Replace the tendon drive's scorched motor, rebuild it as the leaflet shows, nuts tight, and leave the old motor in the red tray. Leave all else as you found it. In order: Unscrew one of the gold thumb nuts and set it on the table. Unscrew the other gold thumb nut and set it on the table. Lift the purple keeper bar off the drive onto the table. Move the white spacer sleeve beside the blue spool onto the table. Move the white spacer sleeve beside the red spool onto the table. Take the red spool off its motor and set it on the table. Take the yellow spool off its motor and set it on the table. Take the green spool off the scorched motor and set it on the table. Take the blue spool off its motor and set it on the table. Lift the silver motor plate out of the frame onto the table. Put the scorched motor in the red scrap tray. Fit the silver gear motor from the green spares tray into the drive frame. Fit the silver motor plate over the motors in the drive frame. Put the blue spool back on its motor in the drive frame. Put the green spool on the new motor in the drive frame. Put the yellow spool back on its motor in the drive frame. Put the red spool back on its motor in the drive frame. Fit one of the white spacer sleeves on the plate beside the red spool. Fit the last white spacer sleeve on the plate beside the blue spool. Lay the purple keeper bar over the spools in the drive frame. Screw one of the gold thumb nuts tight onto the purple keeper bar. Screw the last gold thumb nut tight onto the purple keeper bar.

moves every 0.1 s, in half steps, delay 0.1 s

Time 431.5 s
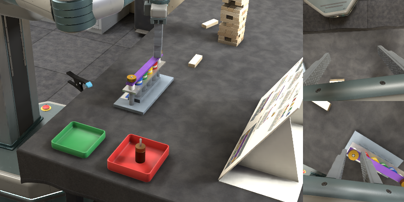C533 R511682608500600500507500400037e457618543 L508671683500600500532500595128e527616764

R498498499500362500500
R498498501500364500500e503506503
R498500499500364500500
R499498502500364500500
R498498499500364500500
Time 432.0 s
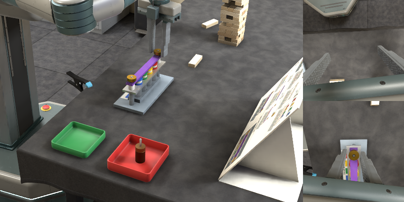C533 R511682608500600500589500454037e457620543 L508671683500600500532500595128e527617764

R498498501500364500500
R498500499500364500500e502508501
R498498499500364500500
R498498499500364500500
R498498501500364500500
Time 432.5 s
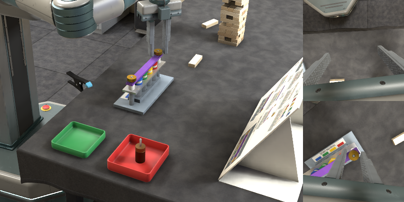C533 R512682608500600500586500551037e457622543 L508671683500600500532500595128e527616764

R498498501500364500500
R499498502500364500500e503504503
R500498500500364500500
R498498499498364499500
R498498501498364499500
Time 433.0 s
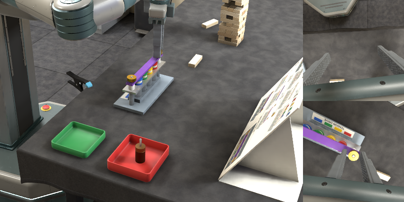C533 R512682608500600500502500600037e457623543 L508671683500600500532500595128e527616764

R498498501500370500500
R498498501500408500500
R498498499500452500500
hold
hold
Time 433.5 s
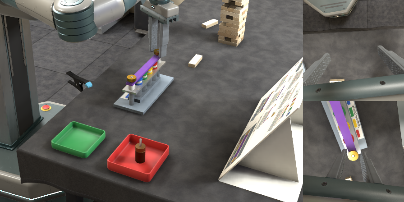C533 R511682608500600500437500577037e457624543 L508671683500600500532500595128e527616764

hold
R498498499500500500463
hold
hold
hold
R498498501500508500500
